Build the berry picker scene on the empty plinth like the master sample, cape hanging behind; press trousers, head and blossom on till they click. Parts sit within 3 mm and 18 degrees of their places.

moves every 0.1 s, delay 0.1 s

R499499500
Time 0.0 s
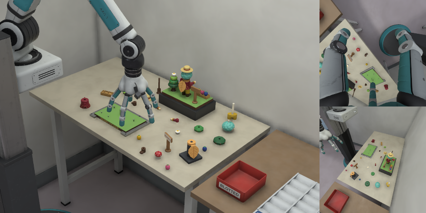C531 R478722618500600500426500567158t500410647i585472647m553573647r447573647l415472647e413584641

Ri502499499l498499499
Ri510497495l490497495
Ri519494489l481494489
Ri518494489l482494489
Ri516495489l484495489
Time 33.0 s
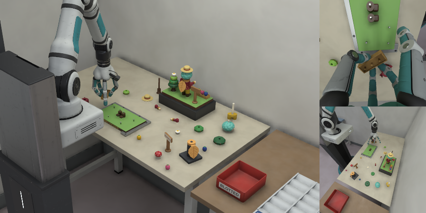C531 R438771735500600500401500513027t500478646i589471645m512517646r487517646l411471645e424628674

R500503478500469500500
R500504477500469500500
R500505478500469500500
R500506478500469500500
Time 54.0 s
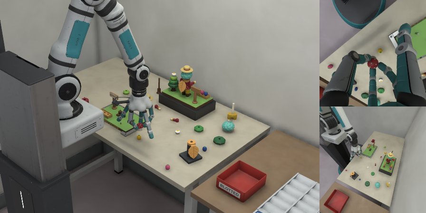C531 R479769670501600499568500573025t500480646i595469643m513517646r488517646l400467640e441617641

R470499543
R470502542
R470505540501501501500
R474509534
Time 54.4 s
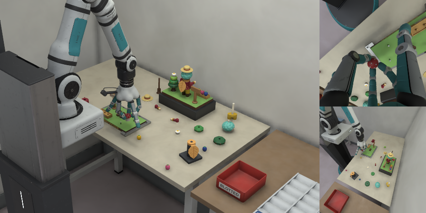C531 R465770689501600499569500573025t500480646i595469643m513517646r488517646l400467640e435617650

R480514526
R490516514
R497515504
R500509500
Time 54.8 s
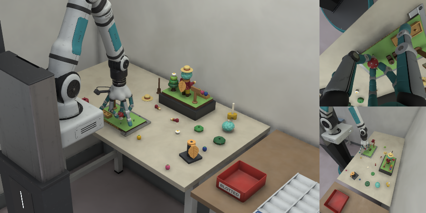C531 R458776698500600499569501572025t500480646i595469643m513517646r488517646l400467640e435621660

R500503499501500500500
hold
hold
hold
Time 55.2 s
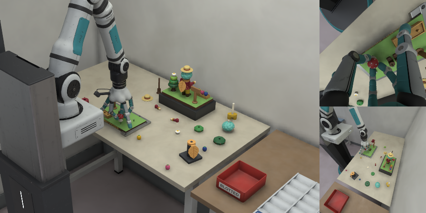C531 R458778699500600500569500572025t500480646i595469643m513517646r488517646l400467640e436623662

R501499498501500501500
R501499498502500501500
R501501498502500501500
R500502498
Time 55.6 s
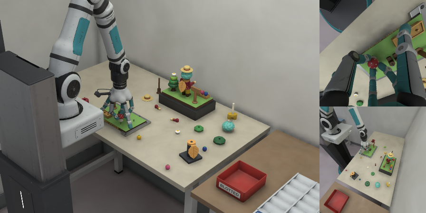C531 R458778698499600501569500572025t500480646i595469643m513517646r488517646l400467640e436622661

R500502499
R500502499
R500502499
R500501499
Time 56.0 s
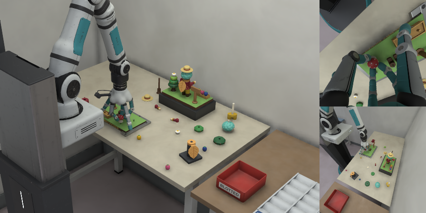C531 R458779698499600502569500572025t500480646i595469643m513517646r488517646l400467640e437623662

R500501498
R500502498
R500503499
R500503499
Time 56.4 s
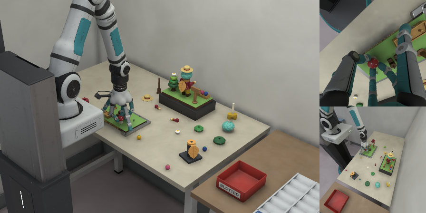C531 R458780698499600502569500572025t500480646i595469643m513517646r488517646l400467640e438624663

R500503499
R500503499
R500502499
hold
